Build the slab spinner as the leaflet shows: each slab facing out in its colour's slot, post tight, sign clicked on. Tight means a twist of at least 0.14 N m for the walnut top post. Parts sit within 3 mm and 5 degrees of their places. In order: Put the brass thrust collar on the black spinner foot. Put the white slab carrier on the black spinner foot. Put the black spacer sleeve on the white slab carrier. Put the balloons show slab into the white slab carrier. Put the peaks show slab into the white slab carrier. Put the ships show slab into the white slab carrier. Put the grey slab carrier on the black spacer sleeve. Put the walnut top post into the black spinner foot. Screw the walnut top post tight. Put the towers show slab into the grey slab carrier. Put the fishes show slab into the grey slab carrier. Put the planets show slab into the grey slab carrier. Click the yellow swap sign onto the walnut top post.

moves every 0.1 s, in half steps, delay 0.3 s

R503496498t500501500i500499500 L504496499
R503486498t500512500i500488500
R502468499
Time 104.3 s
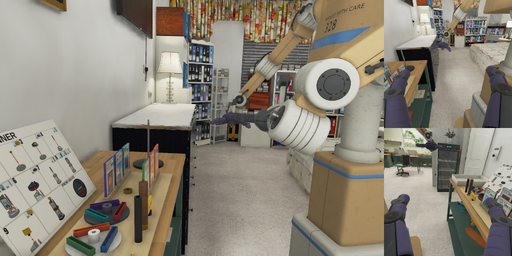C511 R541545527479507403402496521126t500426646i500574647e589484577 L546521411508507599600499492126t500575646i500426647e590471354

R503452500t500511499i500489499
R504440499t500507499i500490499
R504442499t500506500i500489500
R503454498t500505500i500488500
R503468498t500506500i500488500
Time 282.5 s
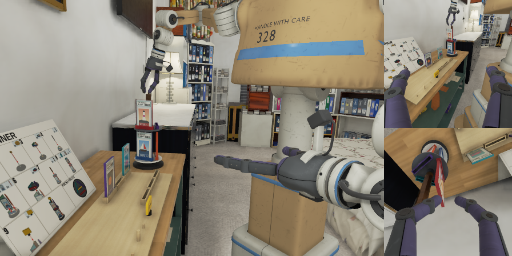C511 R450515549472595512448496414021t500481646i500519646e507430573 L531533369457507590590498543126t500575646i500426647e593483343

R468564462489528491500
R467558484489508491500
R470558485490510493500
R474566460492536496500
R480570438496560498500
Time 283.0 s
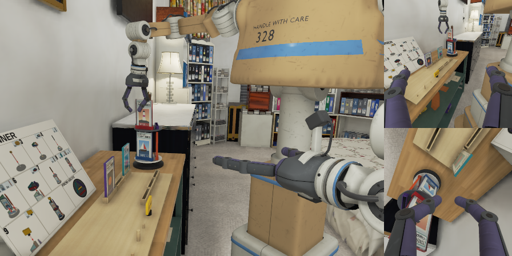C511 R441534530490599514414498450021t500481646i500519646e480448558 L531533369457507590590498543126t500575646i500426647e594483343

R488572428497572500500
R495570437498562501500e471554432
R500558468501532502500
R501540492500512503500
R503518500500502503500
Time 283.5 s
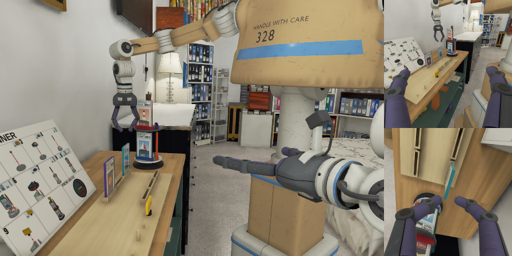C511 R434554518500600509401501488021t500481646i500519646e471465544 L531533369457507590590498543126t500575646i500426647e594483343

R503502500
hold
hold
hold
R503510500
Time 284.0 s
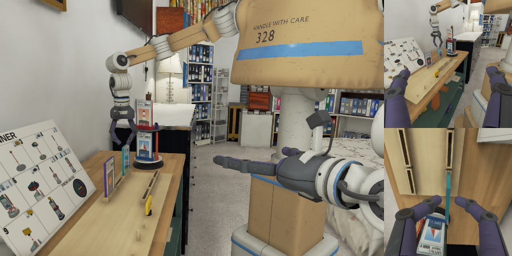C511 R434564514501600509400500503021t500481646i500519646e470470538 L531533369457507590590498543126t500575646i500426647e594483343

R503526500498502501500
R503532500
R503526500
R503514500
hold
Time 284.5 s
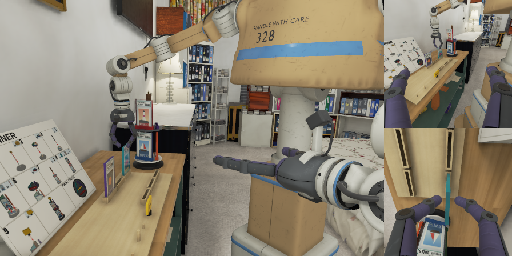C511 R434568514500600508400500503021t500481646i500519646e470472537 L531533369457507590590498543126t500575646i500426647e594483343

hold
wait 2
Rt500505500i500495500
hold
Rt500505500
Rt500505500i500495500
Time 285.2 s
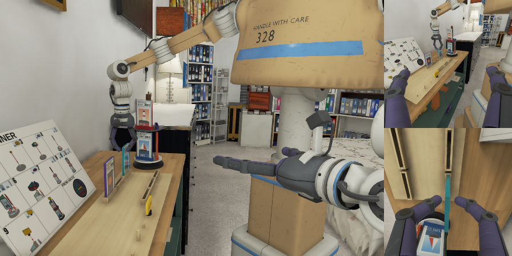C511 R434571514500600508400500503021t500481646i500519646e470474536 L531533369457507590590498543126t500575646i500426647e594483343

Rt500505500i500495500
Rt500505500i500495500
Ri500495500
Rt500512494i500483492
Rt500523486i500467479
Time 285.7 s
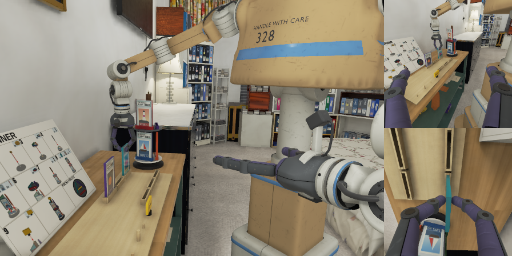C511 R433571514500600508400500503007t500489646i500512647e470474536 L531533369457507590590498543126t500575646i500426647e594483343

Rt500531478i500457466
R504492499
R504474499t500530480i500457467
R501454502502496499500
R490444503504480499500
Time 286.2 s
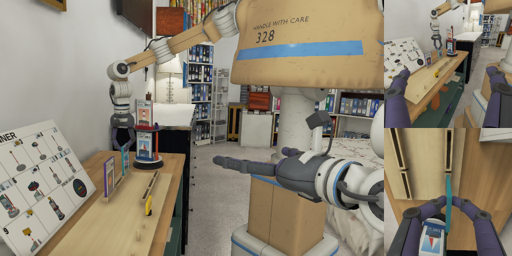C511 R433571514500600508400500503001t500493645i500510646e470474536 L531533369457507590590498543126t500575646i500426647e594483343

R473446507508460501500
R455456512515436504500
R443462521519416506500
R448454537517412507500
R457438557514412510500
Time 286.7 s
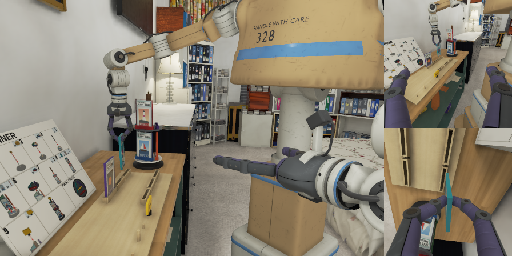C511 R429559515497599512402499481001t500493645i500510646e469469537 L531533369457507590590498543126t500575646i500426647e594483343

R479426574510426510500
R499418584505440507500
R511414588501452504500
R515416587500460503500
R515416587500464503500
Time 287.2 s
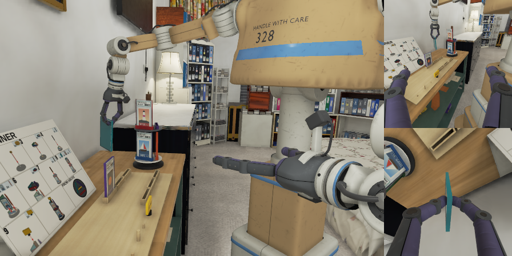C511 R417545529478596516441500419001t500493645i500510646e471460546 L531533369457507590590498543126t500575646i500426647e594483343

R514416586498466501500
R517416586500466500500e553460536
R517418586500466500500
R518420588498464501500
R524422589498460501500
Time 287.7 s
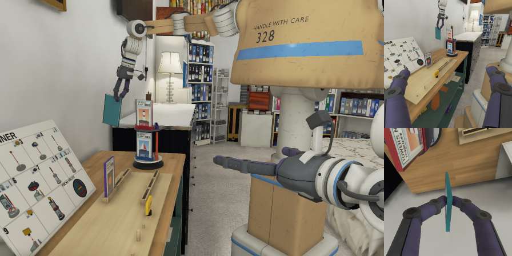C511 R420522553471596506474498403001t500493645i500510646e488441564 L531533369457507590590498543126t500575646i500426647e594483343

R541438586499448496500e523456501
R562460581500434493500e513452494
R581502555502428489500e510470497
R592540526504428485500
R585560509505438487500
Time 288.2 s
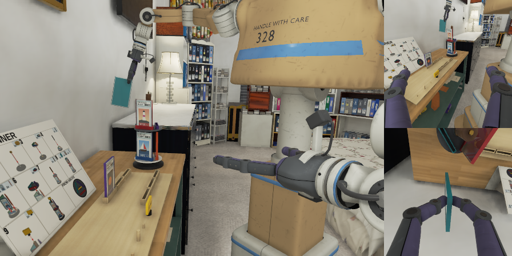C511 R428504577473596493515497401001t500493645i500510646e499431569 L531533369457507590590498543126t500575646i500426647e594483343

R567562501505452489500
R539554499503472493500
R519544499502490496500
R507524500502498499500
hold
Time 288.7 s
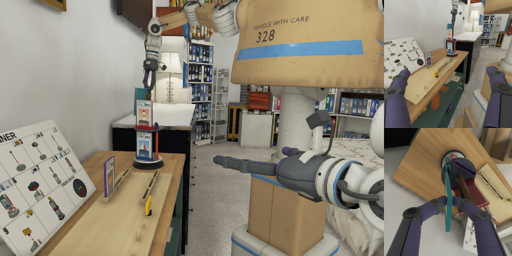C511 R448517582490598485565495424001t500493645i500510646e503428571 L531533369457507590590498543126t500575646i500426647e593483343

Rt500529481i500456466
hold
hold
hold
R500498497
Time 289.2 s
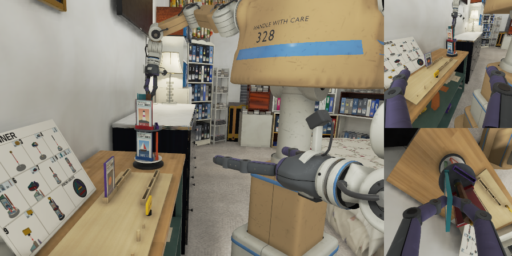C511 R449522582492599486566495425001t500493645i500510646e502430571 L531533369457507590590498543126t500575646i500426647e593483343

R499500496502500499500
R501502494
R503504498
R506504501
R507504503
R507504503
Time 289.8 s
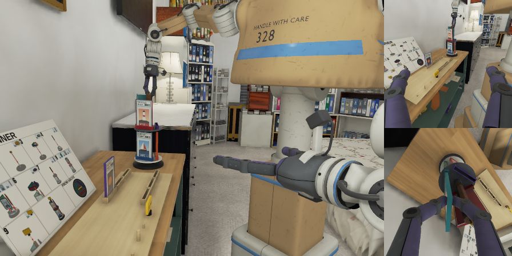C511 R448522581492599487566495425001t500493645i500510646e502431571 L531533369457507590590498543126t500575646i500426647e593483343

R504506502
R499506498500500497500
R495506493504500495500
R496506491505500497500
R500506493505500497500
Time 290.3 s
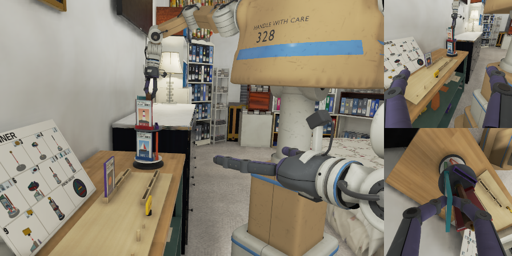C511 R449525582492599486566495425001t500493645i500510646e501432571 L531533369457507590590498543126t500575646i500426647e594483343

R502502496
R502498499
hold
hold
Rt500522487i500464476
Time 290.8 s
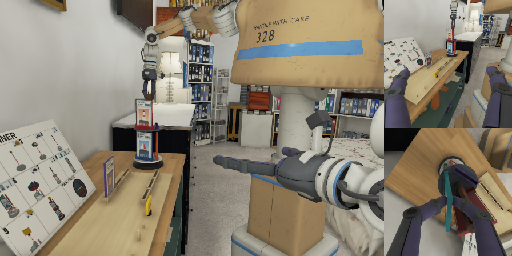C511 R447527580496599490566495425001t500493645i500510646e498433569 L531533369457507590590498543126t500575646i500426647e594483343

Rt500508496i500486494
Rt500499500i500501500
Rt500497500i500503500
Rt500496500i500505500
Rt500491500i500507500
Rt500492500
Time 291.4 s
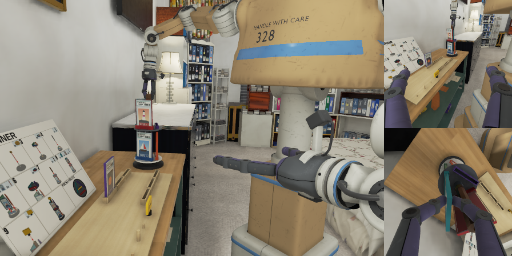C511 R447527580496599490566495425004t500491645i500512647e497433569 L531533369457507590590498543126t500575646i500426647e594483343

Ri500504500
Rt500498501i500501500
hold
hold
hold
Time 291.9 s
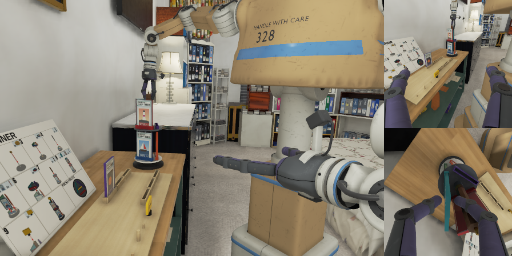C511 R447527580496599490566495425021t500481645i500519647e498433569 L531533369457507590590498543126t500575646i500426647e593483343

hold
R503466500
R503432500
R505404497
R504394488500498500500
R498418452500494500500e502452482
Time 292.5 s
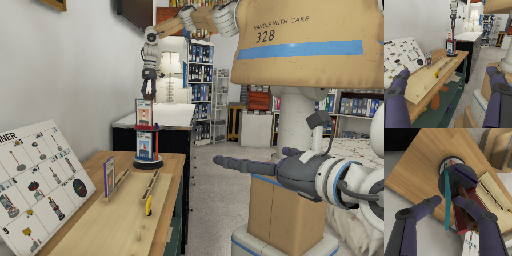C511 R447525581496599490566495425021t500481646i500519647e498432569 L531533369457507590590498543126t500575646i500426647e594483343

R491464415497490500500
R486506394498486501500
R487534389498486501500
R488544386497486502500
R488544390497484502500
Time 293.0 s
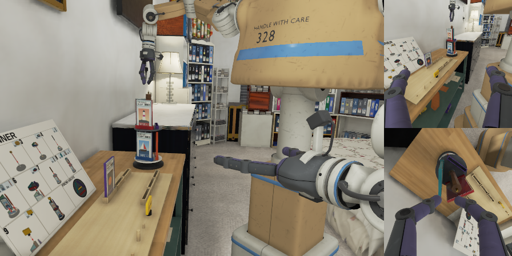C511 R446504571496599490569495428021t500481646i500519647e501421567 L531533369457507590590498543126t500575646i500426647e594483343

R490546392498482501500
R491550391500480503500
R493552394500478503500
R497556392500474503500
R498560394500470503500
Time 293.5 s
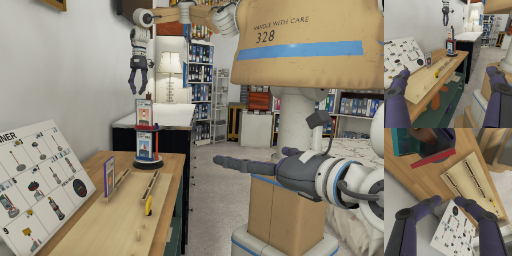C511 R441516540497599489579496439021t500481646i500519647e492430565 L531533369457507590590498543126t500575646i500426647e594483343

R497560396500468503500
R497560399500470503500e449592436
R494562399501470502500e450568423
R489564395502468503500e451556410
R485564400505468504500e454540400
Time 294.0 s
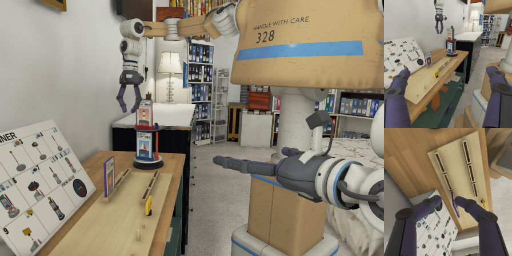C511 R439533512498599488592497461021t500481646i500519647e478452556 L531533369457507590590498543126t500575646i500426647e594483343

R484566408505470504500e460530396
R480566421505474504500e471530398
R487564450502484503500
R497558478
R503532498500498503500
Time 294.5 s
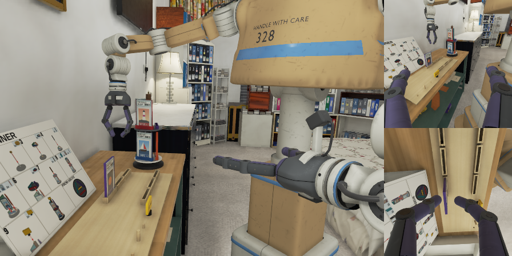C511 R435552484501600490599498490021t500481646i500519647e465466531 L531533369457507590590498543126t500575646i500426647e594483343

hold
hold
R501496502500502500500
hold
hold
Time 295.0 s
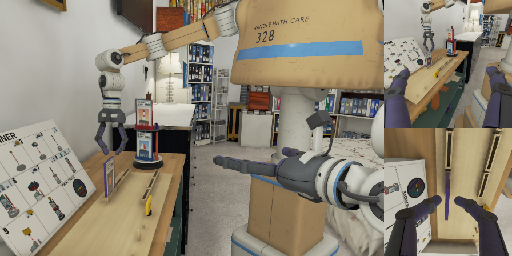C511 R433563477500600492600500498021t500481646i500519647e464472521 L531533369457507590590498543126t500575646i500426647e594483343

R506512501
R506528501498500501500
R504532499
R506528501
R504516499
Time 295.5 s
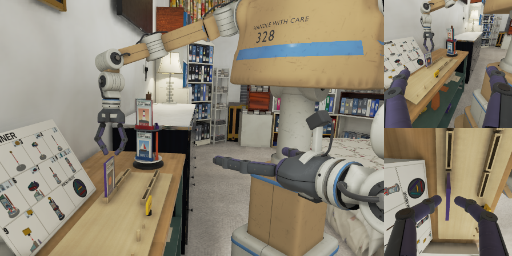C511 R433565477500600492600500497021t500481646i500519647e464472520 L531533369457507590590498543126t500575646i500426647e594483343

hold
R504496502
hold
Rt500506500i500495500
R503496500
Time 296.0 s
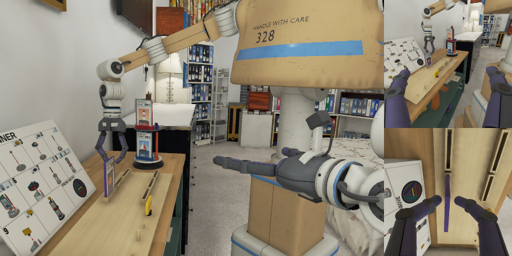C511 R433571477500600491600500497021t500481646i500519647e465475519 L531533369457507590590498543126t500575646i500426647e594483343

Rt500506500i500495500
Rt500506500i500495500
Rt500506500i500495500
Rt500506500i500495500
Rt500506497i500492496
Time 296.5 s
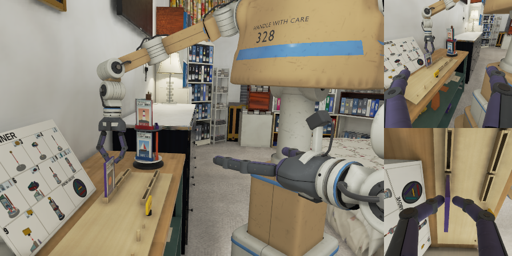C511 R433571477500600491600500497011t500487646i500514647e465475519 L531533369457507590590498543126t500575646i500426647e594483343

Rt500517490i500474485
Rt500528481i500460471
Rt500531479i500457467
R503492500t500530480i500457468
R503474500
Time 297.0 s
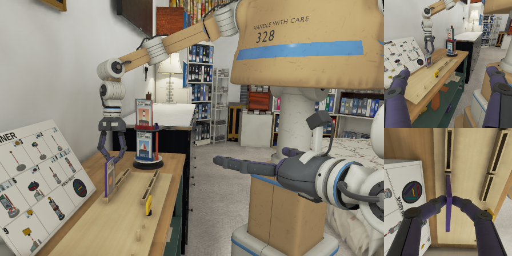C511 R433571477500600491600500497002t500492646i500511646e465475519 L531533369457507590590498543126t500575646i500426647e594483343

R504452502500502500500
R507436517500508500500
R507428534500516500500
R510422559499528498500
R514418578497536500500
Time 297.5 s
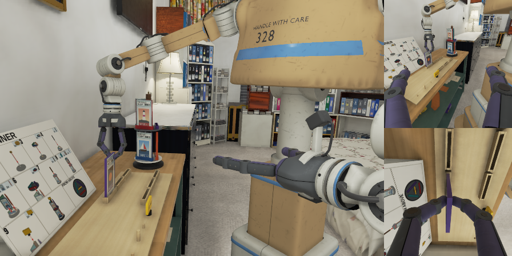C511 R433566477500600491600500497001t500493645i500510646e465473521 L531533369457507590590498543126t500575646i500426647e594483343

R517416586497538500500
R521416585498536497500
R528416581498532497500
R534414579498526497500
R544416576496516498500
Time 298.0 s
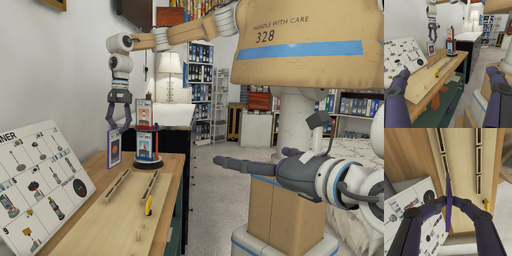C511 R435545494496599490596501471001t500493645i500510646e469461541 L531533369457507590590498543126t500575646i500426647e594483343

R554416572496510498500
R562418566496502498500
R568420565498496497500e578424548
R570420563498492497500e589400535
R568420562498488497500e596394520
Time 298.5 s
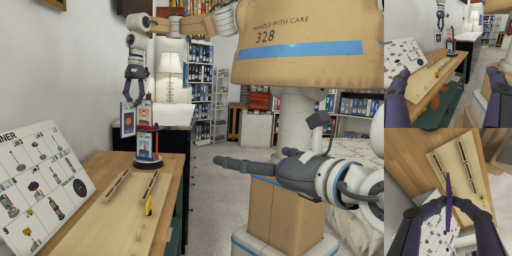C511 R445523515495599488588499452001t500493645i500510646e484445562 L531533369457507590590498543126t500575646i500426647e594483343

R563420568496482498500e601398504
R550422577496478498500e591416494
R531426588496470498500
R514434596496464498500
R494442602496460498500
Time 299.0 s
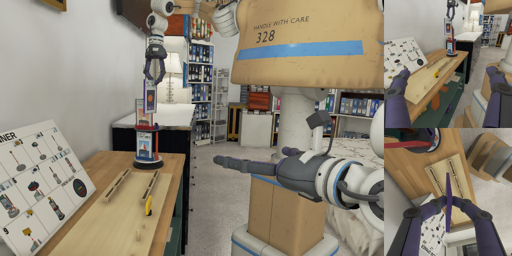C511 R463503533497599486591497459001t500493645i500510646e510419570 L531533369457507590590498543126t500575646i500426647e594483343

R477452605498458497500
R465464606499454498500
R463484603500454500500
R468528586500462500500
R481574563500474500500
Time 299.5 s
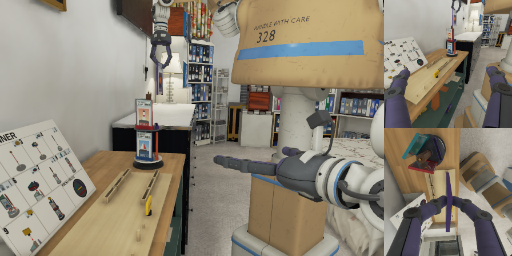C511 R464486559504598482600494492001t500493645i500510646e516405564 L531533369457507590590498543126t500575646i500426647e593483343

R494604533501486502500
R501612512
R503602498
R502588496503500500500
R502570496
